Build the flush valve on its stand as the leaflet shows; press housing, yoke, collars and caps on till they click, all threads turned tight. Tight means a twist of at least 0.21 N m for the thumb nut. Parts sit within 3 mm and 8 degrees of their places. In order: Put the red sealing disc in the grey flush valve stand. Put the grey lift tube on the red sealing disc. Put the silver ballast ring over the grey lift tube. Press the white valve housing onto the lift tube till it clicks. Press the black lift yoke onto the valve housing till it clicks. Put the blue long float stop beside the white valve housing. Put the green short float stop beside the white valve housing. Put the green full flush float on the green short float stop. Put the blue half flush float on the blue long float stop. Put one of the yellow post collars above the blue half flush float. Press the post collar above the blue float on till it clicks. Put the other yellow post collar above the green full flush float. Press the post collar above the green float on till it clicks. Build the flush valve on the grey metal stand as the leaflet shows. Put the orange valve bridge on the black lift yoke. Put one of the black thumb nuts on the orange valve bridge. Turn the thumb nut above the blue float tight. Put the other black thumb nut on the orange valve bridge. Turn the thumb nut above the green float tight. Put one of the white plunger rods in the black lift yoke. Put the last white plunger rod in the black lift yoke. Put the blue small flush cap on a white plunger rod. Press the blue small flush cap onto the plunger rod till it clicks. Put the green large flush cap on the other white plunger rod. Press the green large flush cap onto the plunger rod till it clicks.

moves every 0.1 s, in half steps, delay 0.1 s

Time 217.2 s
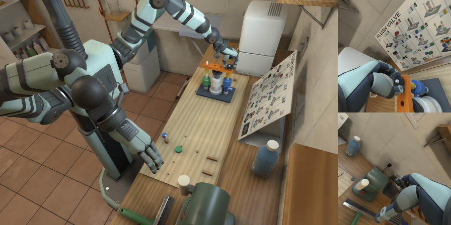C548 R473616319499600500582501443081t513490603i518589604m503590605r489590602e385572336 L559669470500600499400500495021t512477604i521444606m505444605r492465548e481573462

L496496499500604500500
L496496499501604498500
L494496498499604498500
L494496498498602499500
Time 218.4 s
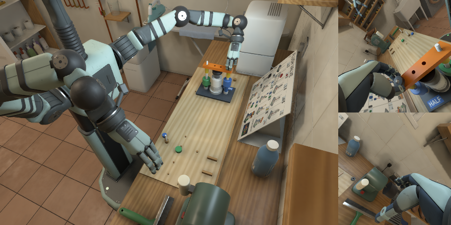C548 R473616319499600500582501443081t513490603i518589604m503590605r489590602e385572336 L559669470501600499535501594021t513478604i521444606m505445605r492463547e501613495

hold
L494496500500498500500t503477492i497515495m499509496
L494496500500490500500t502489497i498507498m500504498
L494498498500468500500t501500500i500499500m501500500
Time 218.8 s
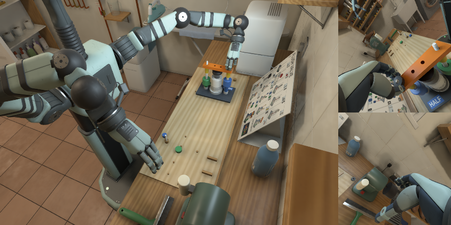C548 R473616319499600500582501443081t513490603i518589604m503590605r489590602e385572336 L559669471501600499535501594021t513478604i521444606m505445605r492463547e501613495

L494498498500444500500t501501500m501500500
L493496496500424500500i500499500m500499500e467406490
L494496498500412500500t501500500i500499500e457392477
L494496500500404500500t501500500i500498500m500498500
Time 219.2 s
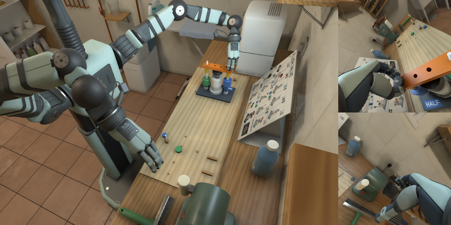C548 R473616320499600500582500443081t513490603i518589604m503590605r489590602e385572336 L559669470500600498499502600025t512481605i521443606m506443605r492463547e496601495

L494496500500398500500t502504500i500494500m500495500r500501501
L496496501502394501500t501505500m500494500r500501504
L497498503502396501500t500503500i499496500
L498498501500398500500i499499499m500498500r500501504
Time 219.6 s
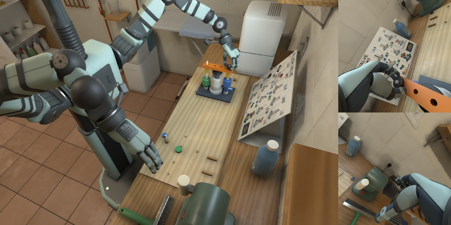C548 R473616319499600500582500443081t513490603i518589604m503590605r489590602e385572336 L559668470500600498432501573032t513484605i521438606m506439605r492464548e486582488

L498498499500398500500r500501504
L498498499500396500500t500499500m500501500r500501504
L499498498502398501500r500501504
L499498498502398501500
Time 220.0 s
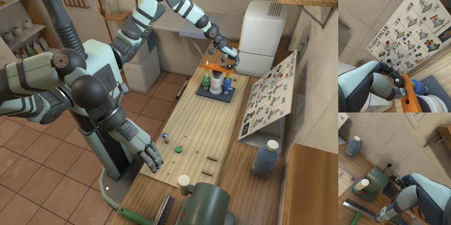C548 R473616319499600500582500443081t513490603i518589604m503590605r489590602e386572336 L559669471500600498400500507035t513485605i520437605m506437605r492466553e481573473

L499498498500398500500
L498498499500396500500
L498500499500396500500
L498500499500396500500
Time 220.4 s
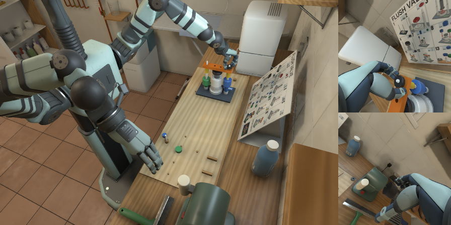C548 R473616319499600500582501443081t513490603i518589604m503590605r489590602e385572336 L559668471500600498423499437034t513484605i520437605m506438605r492466555e482576455

L498500499500398500500
L498500499500420500500
L496500499500446500500
L496498501500462500500
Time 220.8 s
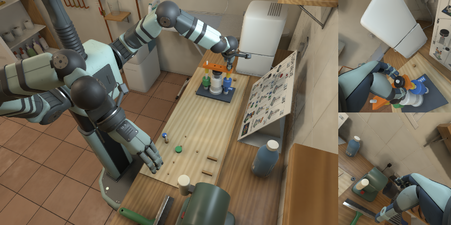C548 R473616319499600500582500443081t513490603i518589604m503590605r489590602e385572336 L559669471501600499481499402034t513484605i520437605m506438605r492466555e490587445

L496498501500466500500
L498498501500466500500
L499500502500466500500
L499500502500466500500
